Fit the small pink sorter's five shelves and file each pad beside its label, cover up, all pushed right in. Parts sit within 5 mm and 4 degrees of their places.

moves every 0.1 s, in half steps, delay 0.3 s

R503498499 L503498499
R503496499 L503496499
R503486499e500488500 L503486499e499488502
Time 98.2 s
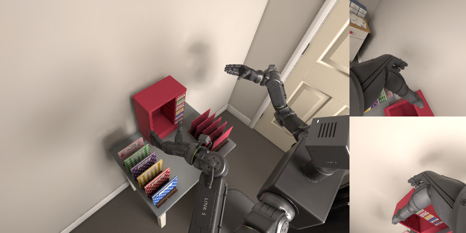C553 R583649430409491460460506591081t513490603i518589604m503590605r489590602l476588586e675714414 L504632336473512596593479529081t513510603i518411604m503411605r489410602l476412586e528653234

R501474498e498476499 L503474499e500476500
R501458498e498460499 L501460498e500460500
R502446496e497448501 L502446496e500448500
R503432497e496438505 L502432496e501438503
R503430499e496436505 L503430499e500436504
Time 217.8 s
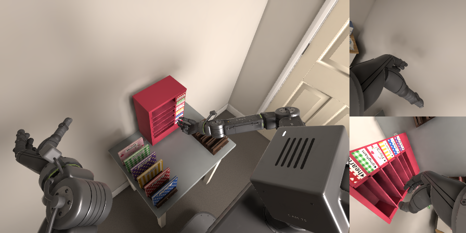C553 R521698392409483538487598512030t513518604i520561605m505561605r492533555l482532550e633659367 L441585303481512597595479521081t513510603i518411604m503411605r489410602l476412586e457606200

R453474524500502496500t500506499i500497500m500497499
R442474530t500499500i500500501m500501500
R437476532i500501500
R442482530501500498500t500497501i500501500
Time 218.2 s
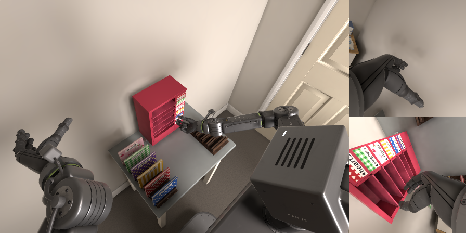C553 R518697394409484538488599511027t513520604i520560605m505559605r492533555l482532550e631658368 L442585303481512597595479521081t513510603i518411604m503411605r489410602l476412586e457606200

R453488526
R464494524
R474496522
R480498522
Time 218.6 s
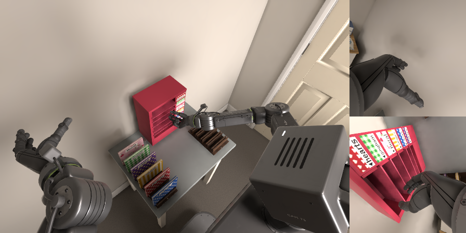C553 R508694399409486539489599511028t513519604i520560605m505560605r492533555l482532550e622658372 L441585303481512597595479522081t513510603i518411604m503411605r489410602l476412586e457606200

R483498519
R487500516
R490500513
R492500508
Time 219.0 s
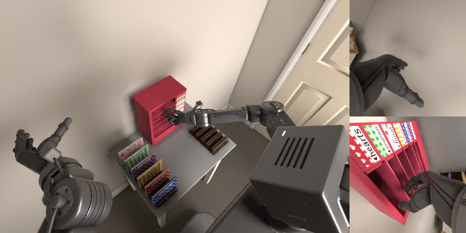C553 R504693402409486539489599511029t513518605i520560605m505560605r492533555l482532550e617658373 L441585303481512597595479521081t513510603i518411604m503411605r489410602l476412586e457606199

hold
R502496496
R509498489i501503501
R521504476
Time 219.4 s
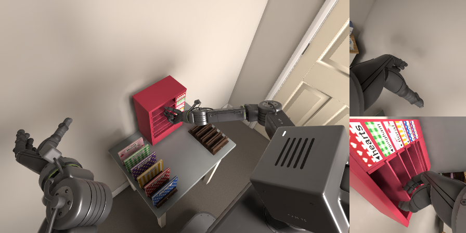C553 R502693404409486539490599511028t513518605i520558605m505560605r492533555l482532550e615657374 L442585303481512597595479521081t513510603i518411604m503411605r489410602l476412586e457606199

R531514467i500501500
R535538463
R531564467e520546472
R521596476
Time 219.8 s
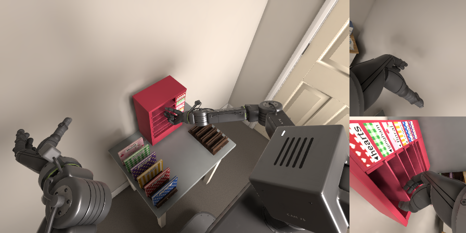C553 R503694402409486539490599511029t513518605i520561606m505560605r492533555l482532550e615658374 L441586304481512597595479521081t513510603i518411604m503411605r489410602l476412586e457606200

R512622486
R504632495
R500626500
R492600508
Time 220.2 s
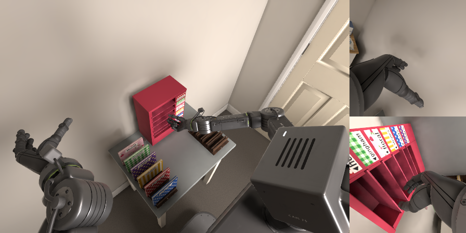C553 R508704398409486539489599511029t513518605i520561605m505560605r492533555l482532550e619663370 L442585303481512597595479521081t513510603i518411604m503411605r489410602l476412586e457606199

R487572516
R483540521
R481520525
R482506523
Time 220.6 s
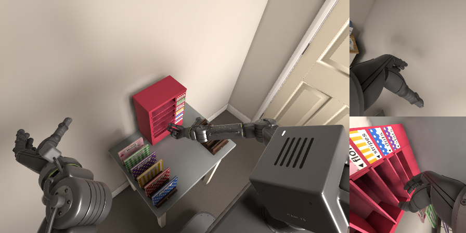C553 R507722399409485539489599512029t513518605i520561605m505560605r492533555l482532550e615675363 L441585303481512597595479521081t513510603i518411604m503411605r489410602l476412586e457606200

R483500521
R487498516
R488498512
R492498510
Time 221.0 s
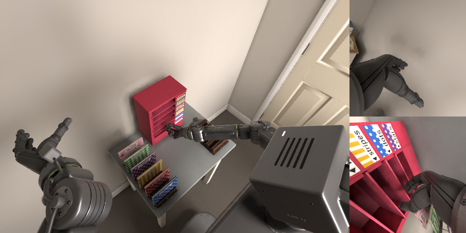C553 R504726402409486539489599511029t513518605i520561605m505560605r492533555l482532550e610677362 L441585303481512597595479521081t513510603i518411604m503411605r489410602l476412586e457606199

hold
hold
hold
Ri501502501
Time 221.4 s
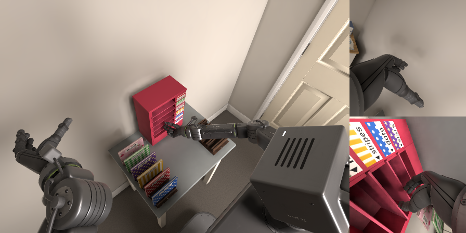C553 R502726404409486539490599511028t513518605i519559605m505560605r492533555l482532550e607677363 L442585303481512597595479521081t513510603i518411604m503411605r489410602l476412586e457606199

Ri501503501
hold
Ri501504501
hold
R504498495i501505502
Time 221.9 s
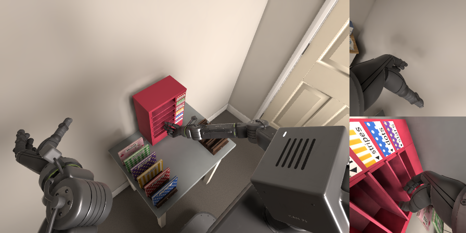C553 R502727404409486539490599511028t513518605i519558605m505560605r492533555l482532550e607676363 L442585303481512597595479521081t513510603i518411604m503411605r489410602l476412586e457606200

R513496484
R528488468i501505501
R542480450i501502500
R558464438i500498499
R564450429
R565438427
